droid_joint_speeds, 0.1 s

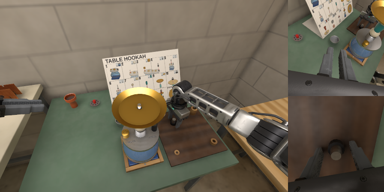R joints 52 22 -63 66 -126 85 -79, 513 -152 20, 0 0 -100, 89 45 0, 53. L joints -12 44 39 134 -89 83 -24, 360 290 300, 58 -58 -57, -71 -71 -1, 13. Torso joints 410. Base. Head 0 43. Camera 123 0 559, 73 0 -68, 0 -100 0

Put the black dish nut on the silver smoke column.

[-0.01, 0.00, -0.01, 0.00, 0.00, 0.00, 0.01, 0.52, 0.00, 0.00, 0.00, 0.00, 0.00, 0.00, 0.00, 0.88, 0.000, 0.000, 0.000, 0.00, 0.00, 0.00]
